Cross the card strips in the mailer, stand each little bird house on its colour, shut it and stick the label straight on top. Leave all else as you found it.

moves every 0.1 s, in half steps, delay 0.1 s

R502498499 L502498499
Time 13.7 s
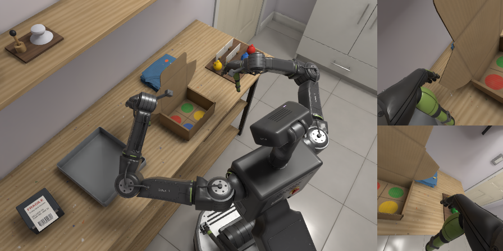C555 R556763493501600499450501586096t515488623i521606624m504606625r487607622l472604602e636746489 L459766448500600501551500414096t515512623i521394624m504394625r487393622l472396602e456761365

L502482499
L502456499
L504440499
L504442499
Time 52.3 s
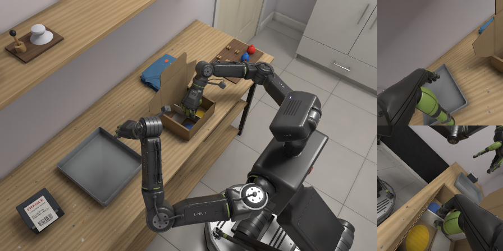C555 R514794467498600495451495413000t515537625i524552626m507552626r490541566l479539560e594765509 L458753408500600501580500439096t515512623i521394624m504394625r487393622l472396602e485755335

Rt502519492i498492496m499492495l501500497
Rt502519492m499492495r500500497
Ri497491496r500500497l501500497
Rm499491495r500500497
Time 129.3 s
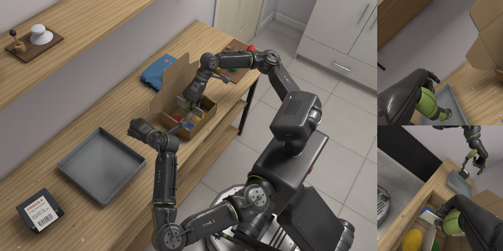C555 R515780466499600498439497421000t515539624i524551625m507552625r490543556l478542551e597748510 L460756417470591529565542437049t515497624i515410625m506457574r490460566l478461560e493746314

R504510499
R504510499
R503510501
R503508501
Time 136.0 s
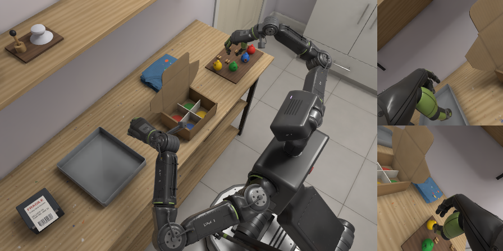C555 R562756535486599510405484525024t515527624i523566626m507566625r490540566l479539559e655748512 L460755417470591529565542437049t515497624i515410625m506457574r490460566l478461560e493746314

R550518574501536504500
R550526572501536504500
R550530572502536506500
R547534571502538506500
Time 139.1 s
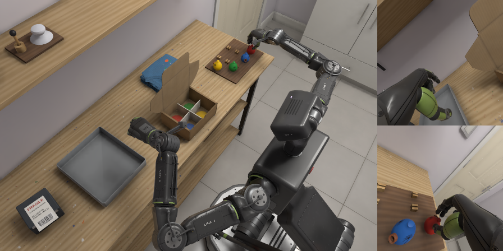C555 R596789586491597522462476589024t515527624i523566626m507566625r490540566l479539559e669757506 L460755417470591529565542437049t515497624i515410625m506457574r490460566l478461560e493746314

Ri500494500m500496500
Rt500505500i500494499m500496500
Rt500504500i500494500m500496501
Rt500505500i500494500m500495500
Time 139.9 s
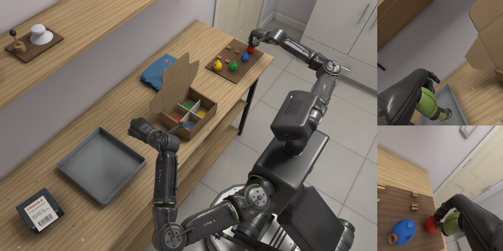C555 R596789586491597522462476589007t515535625i524554626m507560626r490540566l479539559e669757506 L460755417470591529565542437049t515497624i515410625m506457574r490460566l478461560e493746314

hold
Rt501508498i499497499m500494498r500500497l500500497
Rt500509497i499496499r500500497
Rm500494497r500500497l501501498
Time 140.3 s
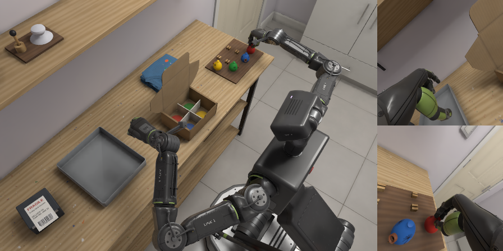C555 R596789586491597522462476589004t515537624i523554625m506559626r490540563l479540557e669757506 L460755417470591529565542437049t515497624i515410625m506457574r490460566l478461560e493746314

Rl501501498
R499494498r500500497l501501498
R497470497t501510497l500500498
R491444490m500494498r500501497l500500498
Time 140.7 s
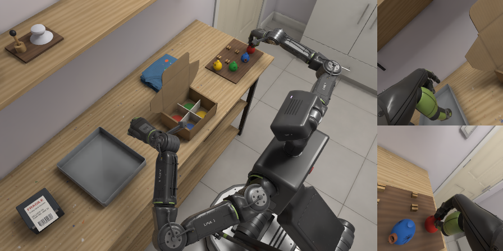C555 R596788586491597522462476589003t515537624i523553625m506558625r490540560l479541554e669757506 L460755417470591529565542437049t515497624i515410625m506457574r490460566l478461560e493746314

R473426473l500500498
R454420454500502500500t500511496i499496498m500493497
R443430438t500512496i499495498r499501499l500501498
R436446430
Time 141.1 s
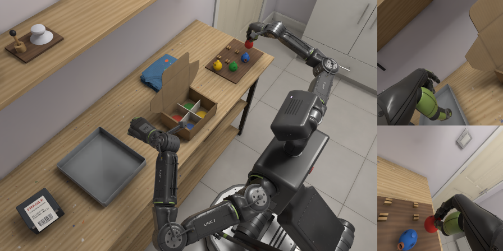C555 R588773579491597522463476590003t515538624i523553625m506558625r490541557l479541552e665755508 L460755417470591529565542437049t515497624i515410625m506457574r490460566l478461560e493746314

R434458424r499501499
R433466420500502500500r500501499e462482514
R434474416e458478513
R437478413
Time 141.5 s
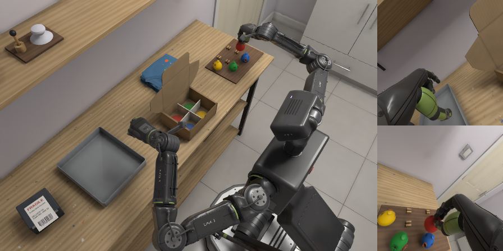C555 R573765563491597523464476590003t515538624i523553625m506558625r490542556l478541551e657752511 L460755417470591529565542437049t515497624i515410625m506457574r490460566l478461560e493746314

R439482410
R440486408
R444492407
R446494408500502500500
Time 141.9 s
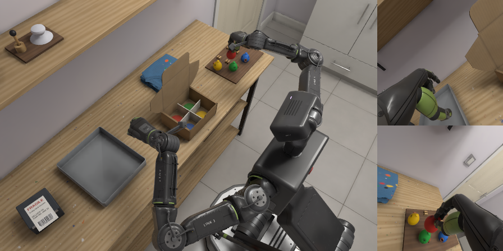C555 R560762543491597523464476590003t515538624i523553625m506558625r490542556l478541551e646748514 L460755417470591529565542437049t515497624i515410625m506457574r490460566l478461560e493746314

R446496406
R447496403e425474502
R449498405e424470497
R447498405e425456488
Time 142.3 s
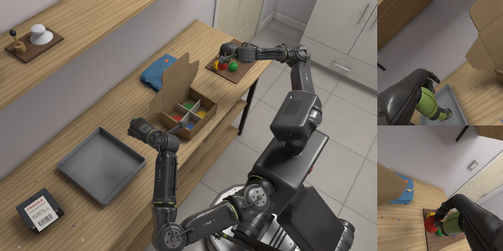C555 R547761522491597523465475590003t515538624i523553625m506558625r490542556l478541551e631744516 L460755417470591529565542437049t515497624i515410625m506457574r490460566l478461560e493746314

R447500405e425436475
R446498406e424428465
R440500410e423426455
R435502413e422426445
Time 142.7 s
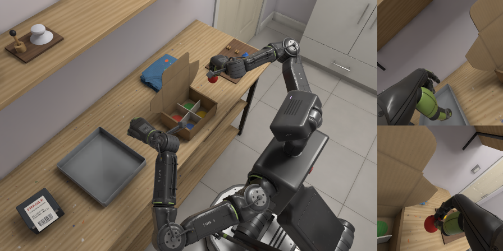C555 R535762501491597523465475590003t515538624i523553625m506558625r490542556l478541551e613731511 L460756417470591529565542437049t515497624i515410625m506457574r490460566l478461560e493746314

R431500419e423430434
R426500425e424438425
R422502430e421464428
R417504436t499512496i499497499m500492497r500501500e417492434
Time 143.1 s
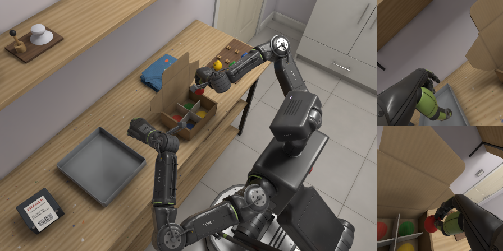C555 R518762484492597523465475590003t515538624i523553625m506558625r490542556l478541551e596716496 L460756417470591529565542437049t515497624i515410625m506457574r490460566l478461560e493746314

R418512440e418510438
R425514442e424516438
R442514449e442514447
R463512461
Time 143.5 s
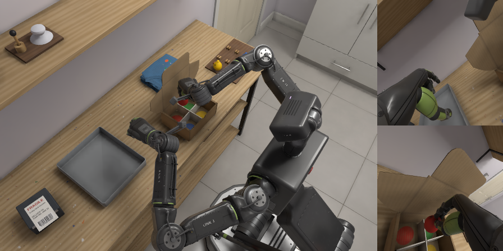C555 R500765471492597523465476590003t514538624i523553625m507558626r490543556l478541551e578716482 L460756417470591529565542437049t515497624i515410625m506457574r490460566l478461560e493746314

R484506482
R497500497
hold
hold
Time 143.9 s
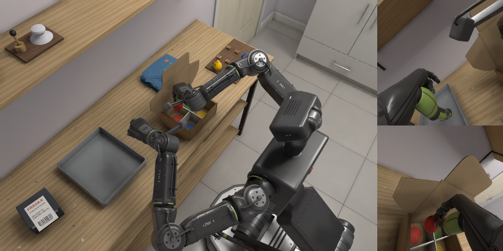C555 R496767467491597523465475590003t514538624i523553625m507558626r490543556l478541551e572718477 L460756417470591529565542437049t515497624i515410625m506457574r490460566l478461560e493746314

hold
hold
R504496501
R507496502
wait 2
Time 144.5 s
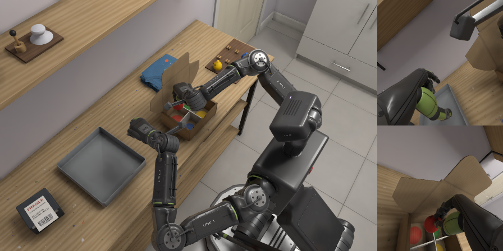C555 R496767467491597523465475590003t514538624i523553625m507558626r490543556l478541551e572718477 L460756417470591529565542437049t515497624i515410625m506457574r490460566l478461560e493746314

R503498501t501512496m499491495
hold
R502510499
R498532494
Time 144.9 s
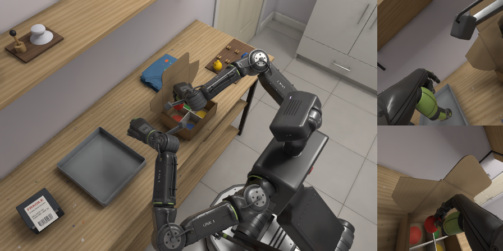C555 R496767467491597523465475590003t515538624i523553625m506558625r490543556l478541551e573718477 L460756417470591529565542437049t515497624i515410625m506457574r490460566l478461560e493746314

R498556494
R499572498
R502572499e485532505
R502558499e488524502
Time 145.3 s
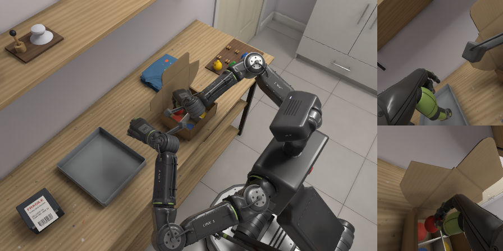C555 R496779466491597523465476590003t515538624i523553625m506558625r490543556l478541551e569724478 L460756417470591529565542437049t515497624i515410625m506457574r490460566l478461560e493746314

R503542501e490520501
R504530501e494516502
R504518499
R502506499
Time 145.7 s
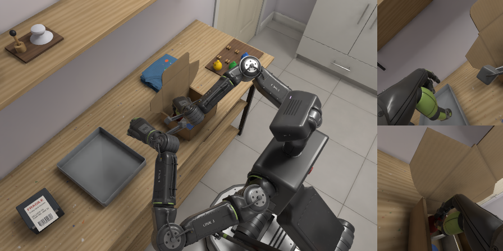C555 R496789466491597523465475590003t515538624i523553625m506558625r490543556l478541551e567728478 L460756417470591529565542437049t515497624i515410625m506457574r490460566l478461560e493746314

hold
hold
Rt500509497i500498499m500494497
Rt500503499i500499500m500498499
Rt500499500i500501500m500501500
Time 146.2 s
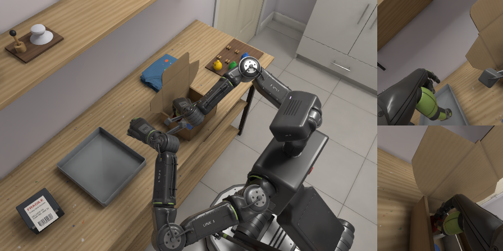C555 R496790466491597523465475590003t515538624i523553625m506558625r490543556l478541551e567729478 L460756417470591529565542437049t515497624i515410625m506457574r490460566l478461560e493746314

Rt500497500i500503500m500503500
Rt500495500i500505500m500505500
Rt500494500i500509500m500505500r500498503l500500503
Rr500497504l500499503
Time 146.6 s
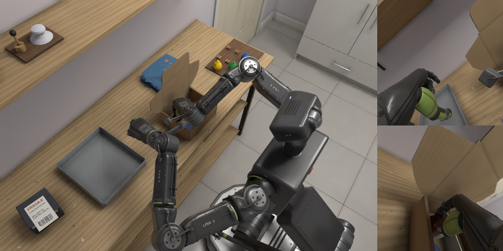C555 R496790466491597523465476590009t515535624i523556625m506562625r490543556l478541551e567729478 L460756417470591529565542437049t515497624i515410625m506457574r490460566l478461560e493746314

Rt500498500i500504500m500501500r500498506l501498506
Rl500499503
Rm500498500r500500502l501498503
Rr500500502l500499503
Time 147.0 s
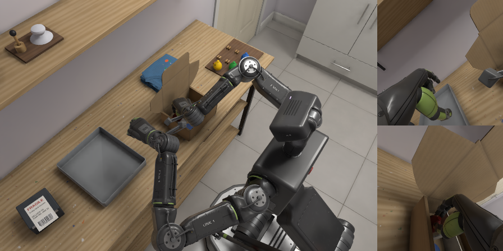C555 R496791466491597523465476590018t515531624i523563625m506565625r490540562l479540556e567729478 L460756417470591529565542437049t515497624i515410625m506457574r490460566l478461560e493746314

Rr500500502
Rr500500502
R502496499t500497500i500504500m500503500r500500502l500500501
R504482501r500500502
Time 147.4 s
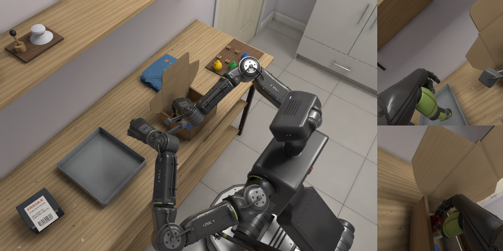C555 R496790466491597523465476590017t515531624i523563625m506563625r490540564l478539559e567729478 L460756417470591529565542437049t515497624i515410625m506457574r490460566l478461560e493746314

R508468504t500497500
R521464514500502500500
R538466528
R554464546498504501500e549472541
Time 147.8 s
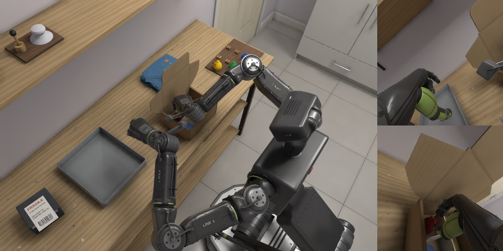C555 R498785467492597523465475591024t515528624i523566625m506566626r490540566l478539559e569726480 L460756417470591529565542437049t515497624i515410625m506457574r490460566l478461560e493746314

R567462559498506501500e562470550
R573466567500506500500e571476553
R575472571500506500500e575484552
R573478574500508500500e576492550
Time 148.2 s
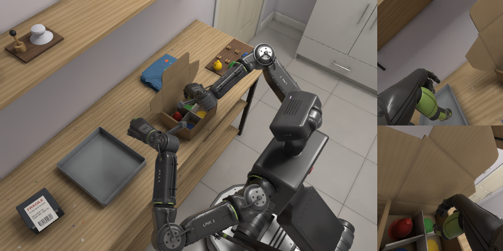C555 R511778479492597523469476592024t515527624i523567625m506566626r490540566l478539559e583720491 L460756417470591529565542437049t515497624i515410625m506457574r490460566l478461560e493746314

R570482577e578498547
R569490579502506499500e581504544
R567496580500508500500e580510540
R564500583499506498500e581516538
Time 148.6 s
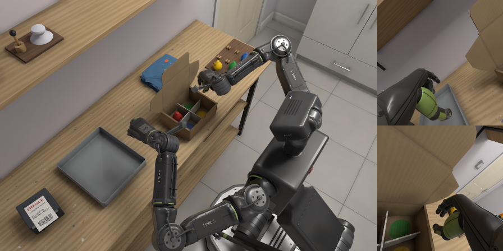C555 R527775496493597523473476593024t515527624i523567625m506566626r490540566l478539559e601720501 L460756417470591529565542437049t515497624i515410625m506457574r490460566l478461560e493746314

R560504586499506498500e580522534
R558510587500506500500e578526528
R556514585501506502500e574530523
R556516585502506499500e571532520
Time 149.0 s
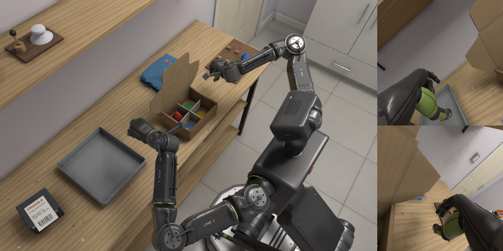C555 R540776515494597523477477595024t515527624i523567625m506566626r490540566l478539559e619724509 L460756417470591529565542437049t515497624i515410625m506457574r490460566l478461560e493746314

R558514587502506499500e569532514
R560510584500506500500e570532510
R562508583500506500500e569534506
R563504581500506500500e563532501
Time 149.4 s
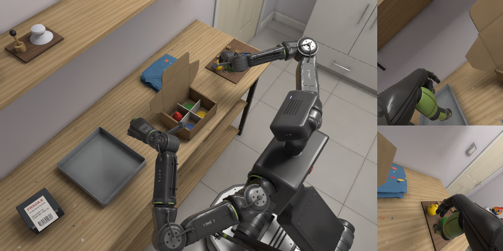C555 R553779534495597523482476595024t515527624i523567625m506566626r490540566l478539559e635732512 L460755417470591529565542437049t515497624i515410625m506457574r490460566l478461560e493746314

R561500573501506502500
R551502557503506501500
R537504539502504499500
R519502519
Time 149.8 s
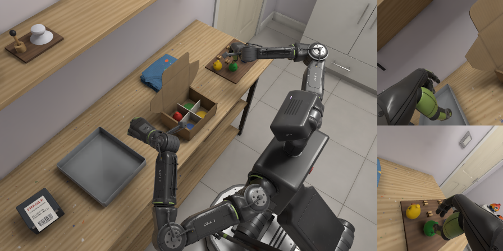C555 R566781550496597523486476596024t515527624i523567625m506566626r490540566l478539559e648739512 L460755417470591529565542437049t515497624i515410625m506457574r490460566l478461560e493746314

hold
R499496498
hold
hold
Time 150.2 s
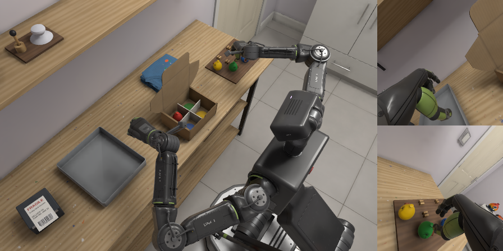C555 R568781553496597524486476596024t515527624i523567625m506566626r490540566l478539559e650740512 L460755417470591529565542437049t515497624i515410625m506457574r490460566l478461560e493746314

hold
R499498498
R499498496
hold
R499498498
hold
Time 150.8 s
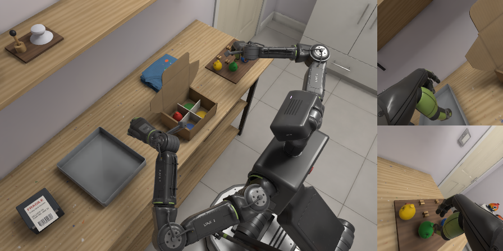C555 R568781552496597524486476596024t515527624i523567625m506566626r490540566l478539559e650740512 L460755417470591529565542437049t515497624i515410625m506457574r490460566l478461560e493746314

hold
R502514499
R504532499500502500500
R504536499
R501530497
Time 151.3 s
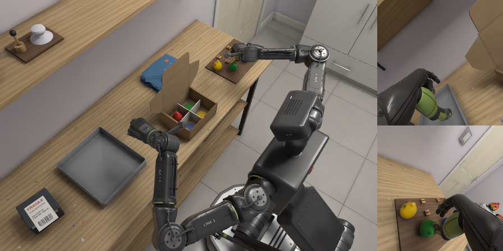C555 R568785552497597524487476596024t515527624i523567625m506566626r490540566l478539559e650741512 L460755417470591529565542437049t515497624i515410625m506457574r490460566l478461560e493746314

R499518498
hold
hold
Rt500505500i500496500m500494500
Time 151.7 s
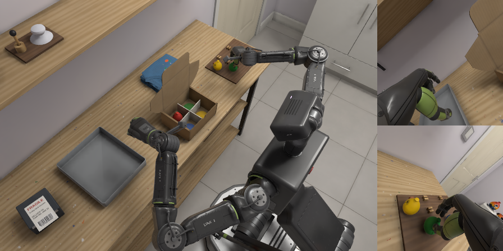C555 R568790552497597524487476596024t515527624i523567625m506566626r490540566l478539559e649742513 L460755417470591529565542437049t515497624i515410625m506457574r490460566l478461560e493746314

hold
Ri500496500
Rt500504500i500496500m500494499
Rt500504500i500496500m500494500
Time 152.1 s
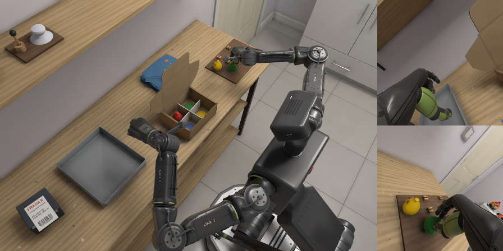C555 R568789552497597524487476596015t515532624i523563625m506561626r490540566l478539559e649742513 L460755417470591529565542437049t515497624i515410625m506457574r490460566l478461560e493746314

Ri500496500
Rt500499500i500496500m500501500
Ri500496500m500501499
Ri500496500
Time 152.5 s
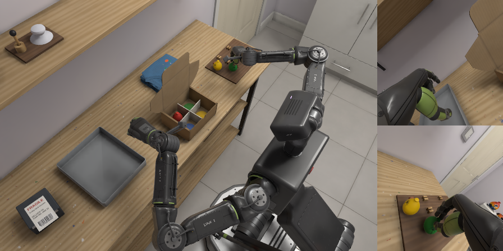C555 R568789552497597524487476596010t515533625i523558625m507558626r490540566l478539559e649742513 L460755417470591529565542437049t515497624i515410625m506457574r490460566l478461560e493746314

Ri500495500
Ri500495500
Rt500502500i500499500m500499500
Rt501507498i499499499m500497499r500500499
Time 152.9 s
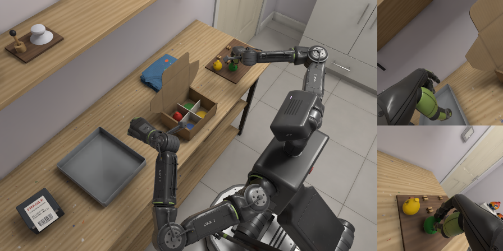C555 R568789552497597524487476596009t515532624i524553626m507559625r490540566l478539559e649742513 L460755417470591529565542437049t515497624i515410625m506457574r490460566l478461560e493746314

Rt501508498i499499499r500500497l501501498
Rt501506499
Rt500505498i500497498m499496498r500500497l501501497
Rt500507498i499495498m499495498r500500497
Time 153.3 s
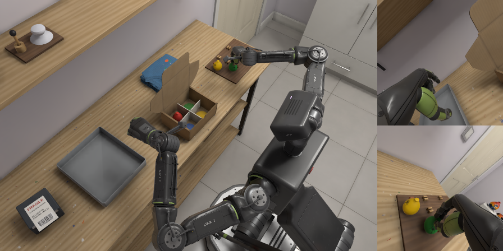C555 R568789552497597524487476596006t515535624i523554625m507558625r490540563l479540557e649742513 L460755417470591529565542437049t515497624i515410625m506457574r490460566l478461560e493746314

Rm499494498l500500498
Ri499497499m500495498r500500497l500500498
R500494500500498500500l500500498
R497472497500494500500t500508498i500499500r500500497l500501498e505488496
